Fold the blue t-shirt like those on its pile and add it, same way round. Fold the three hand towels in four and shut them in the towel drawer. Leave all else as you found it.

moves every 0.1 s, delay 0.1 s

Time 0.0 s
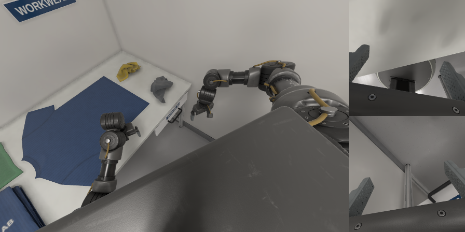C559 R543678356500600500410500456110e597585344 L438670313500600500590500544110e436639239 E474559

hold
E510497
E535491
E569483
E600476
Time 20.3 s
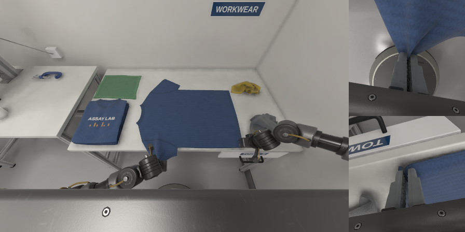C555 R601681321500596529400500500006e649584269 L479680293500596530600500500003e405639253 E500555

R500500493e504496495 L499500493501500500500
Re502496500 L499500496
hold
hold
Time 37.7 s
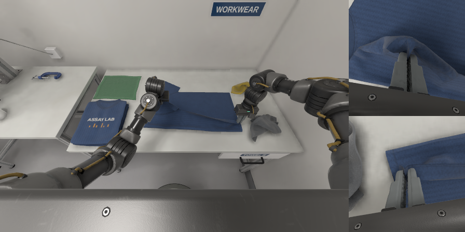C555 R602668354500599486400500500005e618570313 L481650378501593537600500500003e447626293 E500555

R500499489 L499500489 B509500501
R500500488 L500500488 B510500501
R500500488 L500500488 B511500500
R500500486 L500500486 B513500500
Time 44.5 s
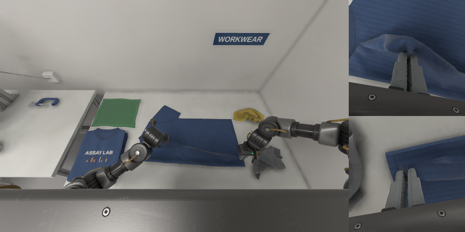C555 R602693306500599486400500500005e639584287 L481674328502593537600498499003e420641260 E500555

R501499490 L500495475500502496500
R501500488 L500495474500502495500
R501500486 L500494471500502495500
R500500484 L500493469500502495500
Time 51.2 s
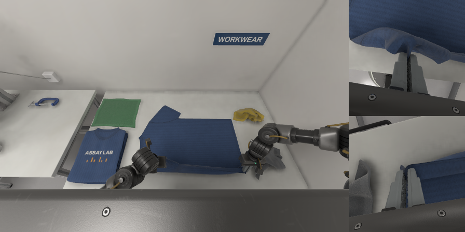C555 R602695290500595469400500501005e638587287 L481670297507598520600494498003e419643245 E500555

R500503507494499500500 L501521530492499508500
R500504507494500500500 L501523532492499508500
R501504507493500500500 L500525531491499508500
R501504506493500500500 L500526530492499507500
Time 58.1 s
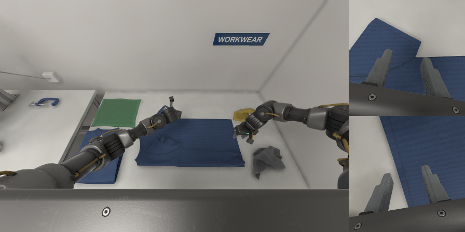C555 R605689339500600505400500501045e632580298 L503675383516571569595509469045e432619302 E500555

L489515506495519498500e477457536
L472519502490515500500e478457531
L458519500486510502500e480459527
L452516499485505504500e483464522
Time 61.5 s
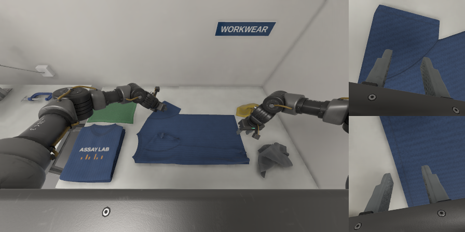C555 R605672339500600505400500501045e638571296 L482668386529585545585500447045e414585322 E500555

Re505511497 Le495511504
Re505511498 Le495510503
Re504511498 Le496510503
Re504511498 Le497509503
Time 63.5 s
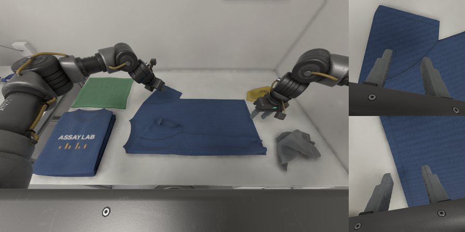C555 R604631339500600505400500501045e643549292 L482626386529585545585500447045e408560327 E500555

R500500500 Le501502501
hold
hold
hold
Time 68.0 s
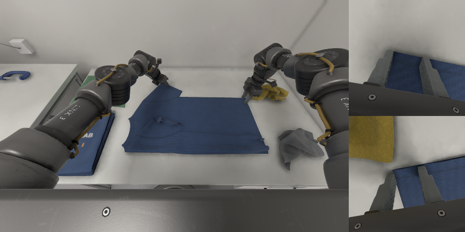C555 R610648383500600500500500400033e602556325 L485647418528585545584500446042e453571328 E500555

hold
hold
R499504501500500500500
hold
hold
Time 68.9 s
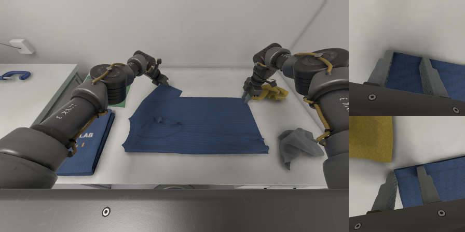C555 R610648382500600499500499400024e603556324 L485647418529585545585500447042e450570329 E500555

R500504497 L503503498
R500504498500500500496 L503503498
R500503497 L502503498500500500500
R500504498500500500495 L501503499500500500490
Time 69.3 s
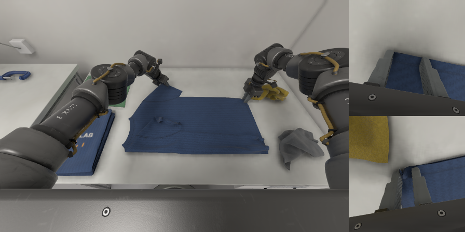C555 R610648381500600500500500400017e604555324 L486647418528585545584500446035e450570329 E500555

R500504497 L501503499500500500490
L502503499499500500490
L501503499499500500490
L500503500500500501492
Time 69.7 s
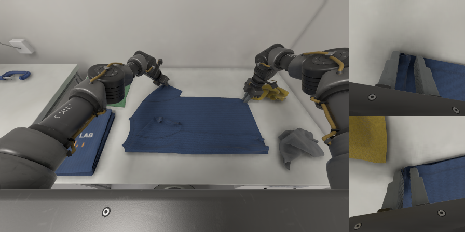C555 R610648381500600500500500400012e606555323 L486647417529585545585500447022e450570329 E500555

L500503500500500501500
R500504499500500500497 L500503500500500500495
hold
R501504498 L500503499
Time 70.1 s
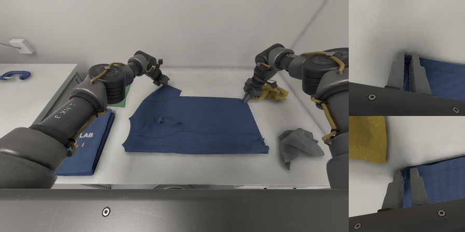C555 R610648381500600500500500400012e606555323 L487647417528585545584500446010e449570329 E500555

hold
hold
hold
R500504499499500500497 L500504500499500501497
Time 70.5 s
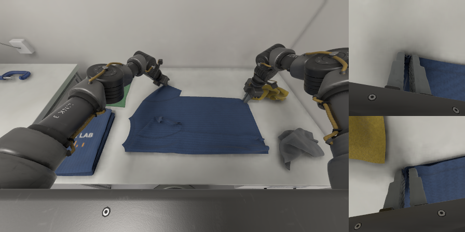C555 R610648380500600500500500400009e607555323 L487647417529585545584500446009e448570329 E500555

hold
L501503499
hold
L500503499500500500503
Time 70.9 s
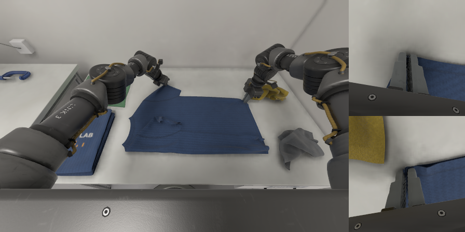C555 R609648380500600500500500400005e606555323 L487647417528585545584500447004e449570329 E500555

R501504499500500500508
hold
hold
R500504500500500500490 L500504500499500500495
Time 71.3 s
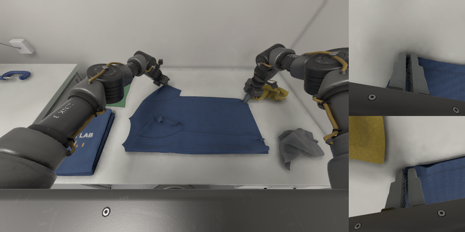C555 R610648380500600500500500400006e607555323 L487646417528585545584500446005e448569329 E500555

hold
hold
hold
hold
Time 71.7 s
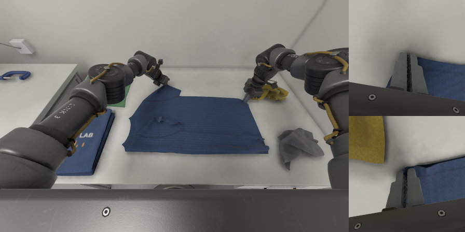C555 R610648380500600500500500400004e607555323 L487647417528585545584500446003e449570329 E500555

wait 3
R501501499 L500500498
R501498497 L500496495
R501496496501500500500 L499490492
R500493496503500500500 L499484489
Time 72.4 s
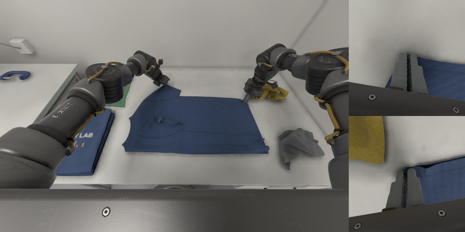C555 R610647379500600500500500400004e609553321 L487646415528585545585500447003e443568329 E500555

R499492495504500500500 L499478485
R500491494504500500500 L499476481
R500493493504500500500 L499475478
R500493493504500500500 L499474476
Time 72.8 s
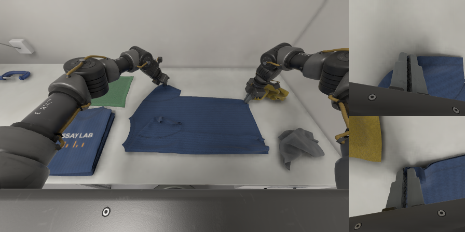C555 R610644377500600505500505400004e617550317 L486638410528585545585500447003e430563330 E500555

R499493492505500500500 L499474474
R499492492505500500500 L499474473
R500493492504500500500 L499475473e478482498
R500494493504500501500 L499476473
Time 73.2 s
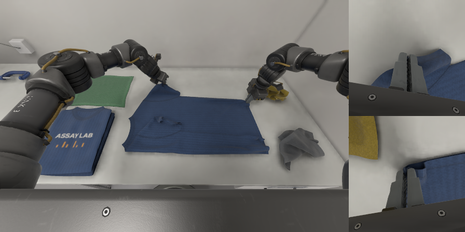C555 R609642374500599511500511401004e624548312 L486628400528585545585500447003e419557330 E500555

R500494493505500501500 L499478473500500500500
R500494492506500500500 L499479473501500500500
R500493493507500500500 L500478472
R500493493507500500500 L499478471501500500500
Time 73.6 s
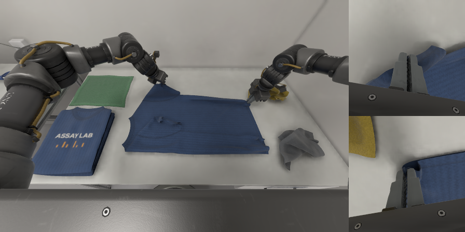C555 R609640372500599516500516401004e629547308 L486621391528584546585501447003e414553328 E500555

R500494493507500500500 L499479471502500500500
R500494493507500500500 L499482471
R500495493507500500500 L499486471502500500500
R500496494507500500500 L499491472
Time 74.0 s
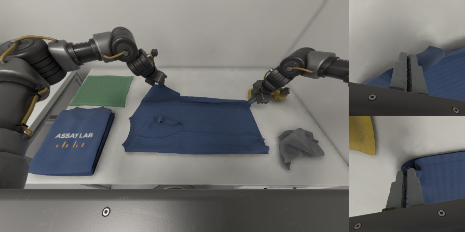C555 R609637369500597526500526403004e636546300 L485612379528583548585502447003e408549327 E500555

R500499494507500500500 L500498474502500500500e494495498
R500500494506500500500 L500504476502501500500
R500501494506500500500 L499510476502501500500
R500502495506500500500 L499514477502500500500
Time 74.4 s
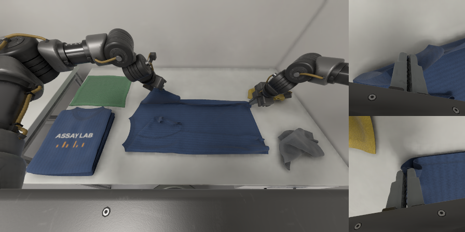C555 R609637367500594533500533406004e640547297 L485611371528582550585503447003e406548326 E500555

R500503495507500500500 L499518478503500500500
R500503495507500500500 L499521478
R500503495507500500500 L499523478502500501500
R500503495507500500500 L499523479503500501500
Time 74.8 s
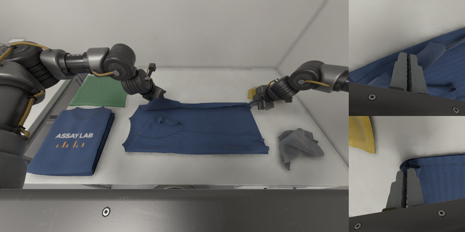C555 R609638365500591542500542409004e644549291 L485619361529580553584505447003e404554326 E500555

R500504495507500500500 L500523480503500500500
R500504495506500500500 L500521481503500500500
R500503495506500500500 L500519481
R500503495506500500500 L499517481502500500500
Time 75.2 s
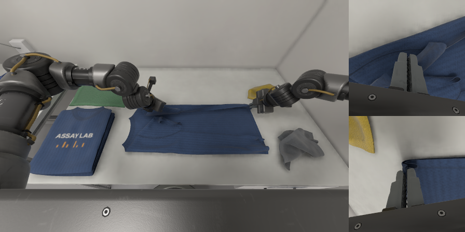C555 R609639363500587548500548413004e646551288 L485626355528578556585507447003e405559326 E500555

R500504494506500500500 L500517482e505511500
R500504495506500501500 L500516482501500500500
R500504496506500500500 L500516483501500500500
R500505496505500500500 L499516484
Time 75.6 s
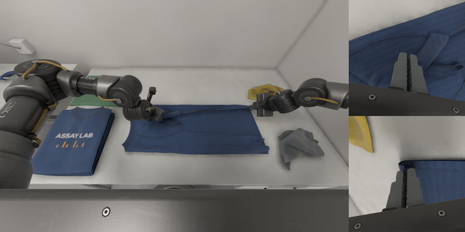C555 R609640361500583556499556417004e649554282 L485633347528577557585508447003e407565326 E500555

R499504495505499500500 L500516485501500500500
R500504495505500500500 L500515486502500500500
R500503496504500500500 L500509490
L500504495
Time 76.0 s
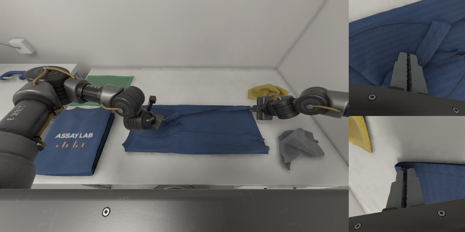C555 R609642360500579561500561421004e651556279 L485639341528576559585509447003e409570325 E500555

hold
hold
hold
hold
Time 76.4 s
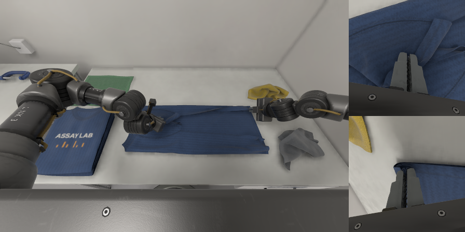C555 R609642359500579562500562421004e651556279 L485639341528576559585509448003e409570325 E500555

R500500497 L500501496499500500500
R500501493e502497497 L499502492
R500501490 L500502488498500500500e510493504
R500501490 L500502488e512489506
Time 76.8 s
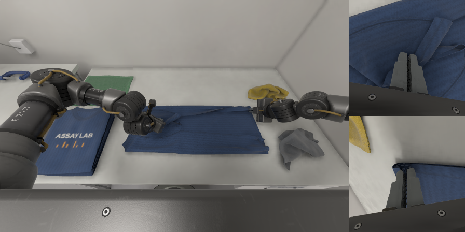C555 R609643358500579561500561421004e651556278 L484640339528576558585509447003e410570325 E500555

R500501490 L500502489498500501500e514487507
R500501490 L500503489498500501500e513489506
R500501490 L499502489498500501500e513489506
R500501490 L500502488498500500500e513489506
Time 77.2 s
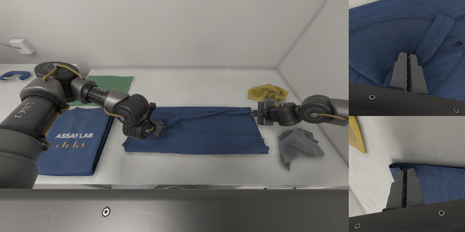C555 R609643354500579562500562421004e652556276 L484641335528578556585508447003e414567327 E500555

R500501490 L500502488498500500500e514488506
R499501490 L500503488498500500500e514489505
R500501491 L500503489498500500500e512492504
R500501491 L499503490498500500500e508495503
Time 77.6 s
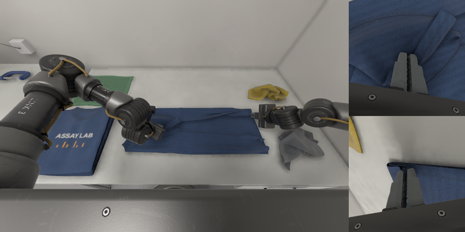C555 R609644350500579561500561421004e654556273 L484642330528579554585506447003e420562329 E500555

R500501494 Le505499501
hold
L500500499
R500499500
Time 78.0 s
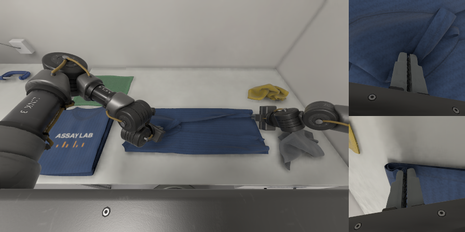C555 R609644349500579562500562421004e654557272 L484642329528580553585506447003e422561330 E500555

hold
hold
hold
R500499499499500500511 L503501497499501499514e514471504
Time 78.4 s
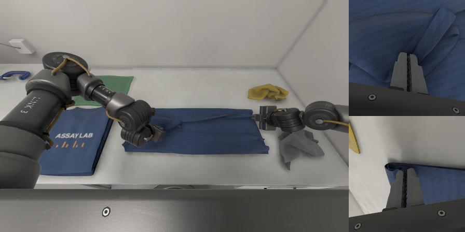C555 R609644349500579561500561421004e654557272 L484642328528580553585506447003e422561330 E500555

R500498498498500500526 L502500496498501500532e535441506
R500497497497500500500 L503499495498501500500e561419502
R501498494497500500519 L499496497498500501530e570421493
R500498491495500500500 L497494496497502501500e539447492
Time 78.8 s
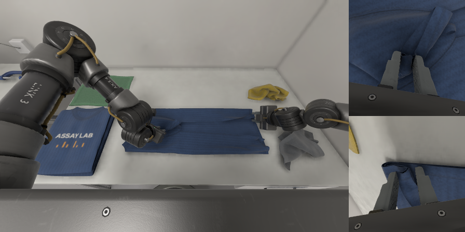C555 R609643347500581559500559419032e654555272 L485642327529581552584505446035e441537330 E500555

R499498486492500500500 L497493493495505502503e496476496
R498498482489500500500 L498495488492508502500e464498501
R498498480489500500503 L497495487492509502500e458503501
R500498480489500500500 L498493488492509503500e459504500
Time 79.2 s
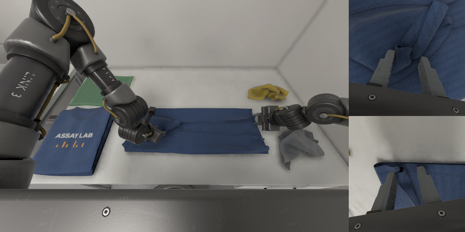C555 R609642341500587549500549413035e655553272 L484639323530585543579502439038e436531329 E500555

R501498481489500500500 L499491490493509503503e463505499
R500495485489500500500 L499490494493509504500e470499497
R499492489489500500503 L497489496494509505500e477496497
R499487492489500500500 L496487498494509506500
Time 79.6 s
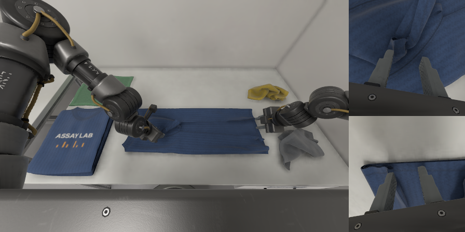C555 R609641335500593537500537407038e653550275 L483636321530590531571500430041e424531329 E500555

R501483492489500499500 L496483498494508507503
R501480493489500499500 L496481499494508507500
R501476493489500500500 L496479499494509507500
R500473495489500500500 L495478499494509506500
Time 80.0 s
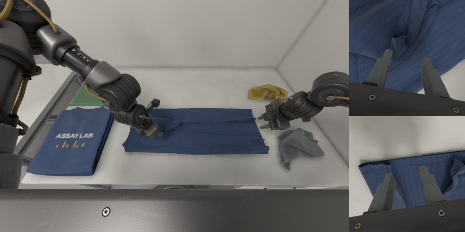C555 R609635333500597525500525403038e652547277 L482631320526594522564501423044e422526327 E500555

R500472496489500500503 L495478499495508506500
R500481497 L496484499497505504500
hold
R500499500499500500500
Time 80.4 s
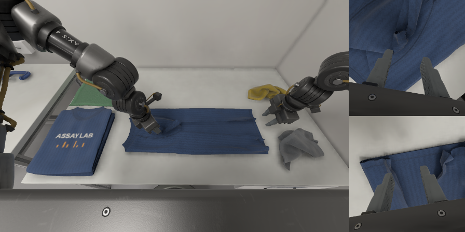C555 R610626331500599514500514401041e650541280 L480624320521597515557500418044e421516324 E500555

R500500501
L500500500
hold
hold
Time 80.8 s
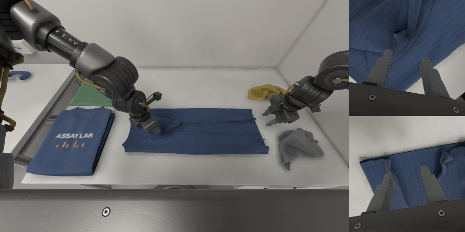C555 R609626332500599514500514401041e650541281 L480624320521597515557500418044e421516324 E500555

hold
E501499
E515496
E540489
E574480
